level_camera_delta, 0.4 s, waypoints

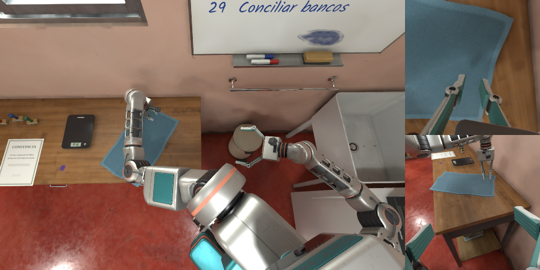R 172 869 230, -84 48 24, 18 -16 97, 144. L -295 1075 469, 7 99 10, 46 -12 88, 29. Camera 1942, 0 95 31, 100 0 0

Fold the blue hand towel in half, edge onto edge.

R500500500500500500501 L524541544483500510500
